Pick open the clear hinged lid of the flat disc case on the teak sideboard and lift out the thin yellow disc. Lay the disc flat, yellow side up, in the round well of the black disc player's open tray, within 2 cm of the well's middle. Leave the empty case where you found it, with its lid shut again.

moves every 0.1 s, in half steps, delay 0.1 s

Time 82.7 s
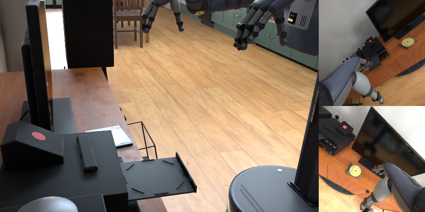C523 R507555538500600500404500471096t515488623i521606624m504606625r487607622l472604602e541543616 L562545454500600500596500529096t515512623i521394624m504394625r488393622l472396602e646544436

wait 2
R500504500 L500498500
R500508500e500508500 Le494506501
R500512500e500514500 Le490512500
R500514500e500516500 Le487514501
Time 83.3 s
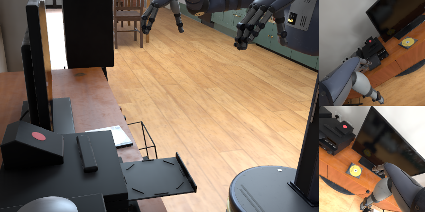C523 R507556538500600500404500471096t515488623i521606624m504606625r487607622l472604602e541545616 L563544454500600500596500529096t515512623i521394624m504394625r488393622l472396602e645545436

R500518500e500518500 Le487514501
R500522500e500522500 Le484514501
R500526503e500526500 Le482518502
R499526502e500528500 Le479520502
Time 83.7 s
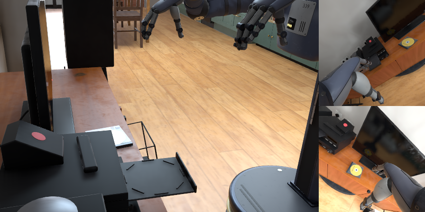C523 R507561538500600500404500471096t515488623i521606624m504606625r487607622l472604602e541550616 L563544454500600500596500529096t515512623i521394624m504394625r488393622l472396602e641549436

R500530500e500532500 Le479520502
R500534500e500534500 Le476520503
R502536501e500536500 L500498500e475522504
R500538500e500536500 Le476520503
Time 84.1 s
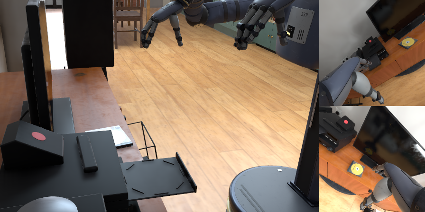C523 R507569538500600500404500471096t515488623i521606624m504606625r487607622l472604602e541558616 L562544454500600500596500528096t515512623i521394624m504394625r488393622l472396602e636554437

R500540500e500538500 Le475520504
R500540500e500540500 Le475520504
R500542500e500542500 Le477518505
R500544500e500542500 Le479516505
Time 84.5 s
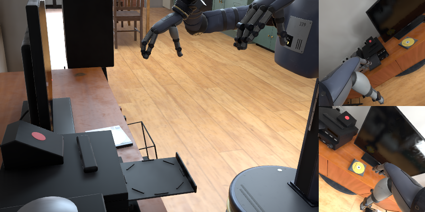C523 R507578538500600500404500472096t515488623i521606624m504606625r487607622l472604602e541567616 L562544454500600500596500528096t515512623i521394624m504394625r488393622l472396602e631558438

R502544501e500542503 Le486510502
R502542501e500542503 Le494504501
R500540500e500540500 Le499500502
R500540500e500542500 Le500502503
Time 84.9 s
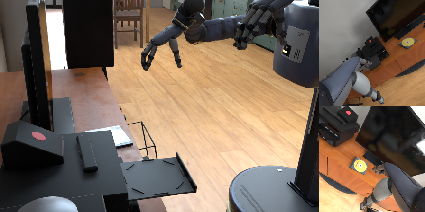C523 R507588538500600500404500471096t515488623i521606624m504606625r487607622l472604602e541576617 L562544454500600500596500528096t515512623i521394624m504394625r488393622l472396602e629559438

R500542500e500542500 Le499502504
R500542500e500542500 Le499504504
R499540502e500542500 Le498504506
R499538502e500542500 Le498504506
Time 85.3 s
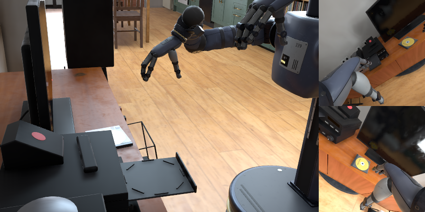C523 R507597538500600500404500471096t515488623i521606624m504606625r487607622l472604602e541585616 L562544454500600500596500528096t515512623i521394624m504394625r488393622l472396602e628560440

R500536500e501538498 L500500500e500506507
R500534500e498536499 Le499504509
R502530501e498534499 Le496506509
R502528501e498530499 Le497506508
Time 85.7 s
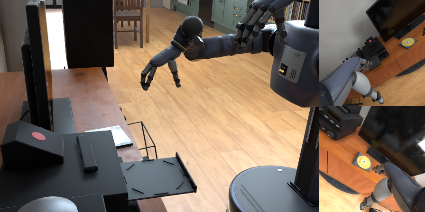C523 R507605538500600500404500472096t515488623i521606624m504606625r487607622l472604602e541594616 L563544454500600500596500528096t515512623i521394624m504394625r488393622l472396602e628561441

R500526500e500526500 Le500504507
R500522500e500524500 L500502500e501502506
R500520500e500520500 Le502504504
R500516500e500516500 Le502502504
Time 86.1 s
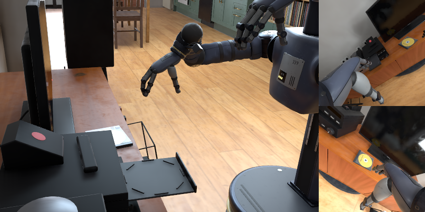C523 R507610538500600500404500471096t515488623i521606624m504606625r487607622l472604602e541599616 L562544454500600500596500529096t515512623i521394624m504394625r488393622l472396602e628561443

R500512500e500512500
R500508500e500508500
hold
hold
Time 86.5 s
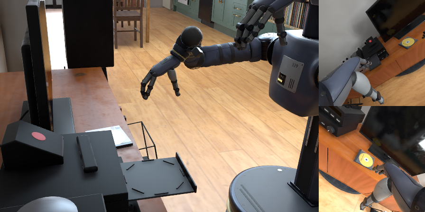C523 R507612538500600500404500471096t515488623i521606624m504606625r487607622l472604602e541600616 L562544454500600500596500529096t515512623i521394624m504394625r488393622l472396602e628561443

R502502501
hold
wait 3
Li501500500r500508501l500501501
Li502500500m501500500r500538496l502520507
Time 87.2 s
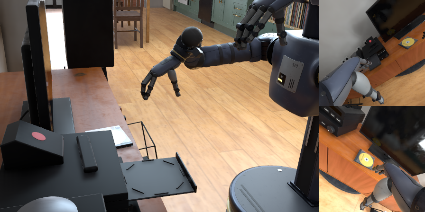C523 R507612538500600500404500471096t515488623i521606624m504606625r487607622l472604602e541601616 L562544454500600500596500529096t515512623i521394624m504394625r488395622l472396602e628561443

Li502500500m502500500r502562471l505552498
Lr502552451l507561471
Lr503524452l505539452
Lr501504474l502512463
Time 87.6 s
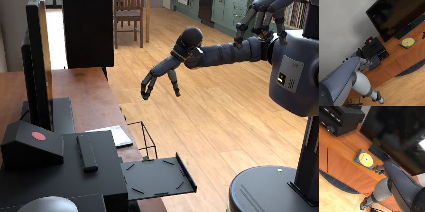C523 R507612538500600500404500471096t515488623i521606624m504606625r487607622l472604602e541601616 L562545454500600500596500529096t515512623i523394624m506394625r490460575l479462577e628561443

Ll500500486
Lr500500498l501500498
Rt505503501i500503499 Lr500500499l501500498
Rt534524502i501513494m500508499r500503499
Rt557554489i503522488m500522494r499512496l498504497
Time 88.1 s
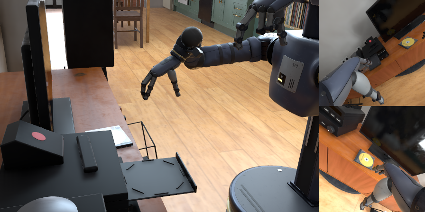C523 R507612538500600500404500471096t519490624i521608623m504607625r487607622l472604602e541601616 L562545454500600500596500529096t515512623i523394624m506394625r490460566l479462561e628561443

Rt551579468i505531477m500535486r497524488l494507495
Rt513586454i504523481m500531484r496527484l491513489 Ll500499499
Rt484564462m501520487l491515486
Rt478534479i501506493m501511490r498510492l494511489
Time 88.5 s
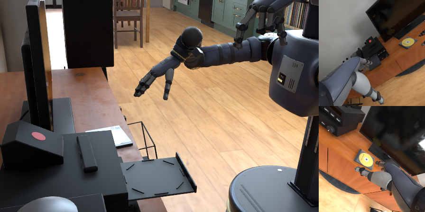C523 R507612538500600500404500472043t576582587i526637605m504645610r484634608l465612597e541601616 L562545454500600500596500529096t515512623i523394624m506394625r490460566l479461560e628561443

Rt490509496i501501499m500504495r499504496l497505494
Rt497497506i502498501m500477515r500492506l499502498
Rt493489513i503488510m500420517r503446519l502479512
Rt484484515i503483512m501395478r506405493l510437507
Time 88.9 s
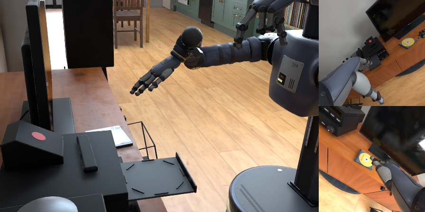C523 R507612538500600500404500471021t559599580i527635607m504635616r483633609l462617592e541601616 L562545454500600500596500529096t515512623i523394624m506394625r490460566l479461560e628561443

Rt474482512i502484510m501423441r506415451l516422474
Rt481488506i501489505r502458439l511449453
Rt491493501l507485459
Rt499497500i500499500m500501494r501501489l502500483
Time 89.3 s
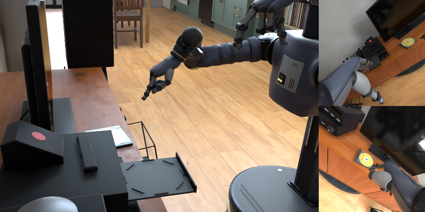C523 R507612538500600500404500472000t533581595i529611622m505539567r489537564l477537565e541601616 L562545454500600500596500529096t515512623i523394624m506394625r490460566l479461560e628561443

Ri500501499r501500497l501501495
R494504498499498502500t500498501r500500499 L499506504500502500500t500492501i500511501m500508500
R485512494498496506500i500503498l501500499 L496520509500504500500t500488501i500515501m500512500e517506493
R471528489495492514500i500503498 L490540517502508501500t500487501i501513500m500512500e531508488
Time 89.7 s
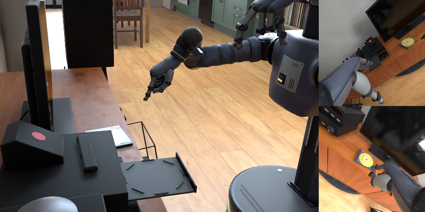C523 R506613537499600499404499471000t533578594i529607624m505540564r490538559l478538555e541602617 L562546455500600500596500527092t515507624i523402626m506399625r490460566l479461560e629562443

R457544484492488519500 L484560526500514503500t500488500i501511500m500512500e532522483
R445554480489486522500 L479576532500516503500t500487500i500512500m500512500e526538481
R440558477489484526500 L477584535500518503500t500488500i500512500m500512500e519542484
R442560478490484525500 L479586536500520503500t500488500i500512500m500512500
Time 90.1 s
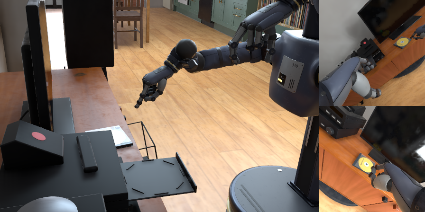C523 R495623533485599493409483462000t533578595i528607624m505540564r490538559l478537555e542609621 L558560461498600500598502517059t515491624i524418625m506415625r490460566l479461560e635569439

R448558483490488520500 L479584536500518503500t500490500i500512500m500512500
R456554486493492513500 L479584536502518501500t500491500i500510500m500512500
R465548487497496508500 L479584536502518501500t500491500m500505500
R475536490 L479586536502520504500t500497500m500505500
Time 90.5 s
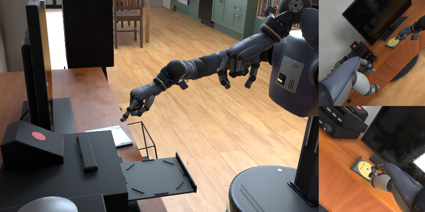C523 R484635529474596486415470456000t533578595i528607624m505540564r490538559l478537555e544616621 L553579469497600500600503503032t515478624i524433625m506430625r490460566l479461560e637578437

R483526496 L479586536502520504500t500496500i500501500m500504500
R491514499 L479584536500518503500t500497499i500502499m500502499
L476584537500518503500t501487497i499507498m500505498r500500498l500500498
R500500500 L479584536500518503500t500497500i500501500m500502500r500499500l500500499
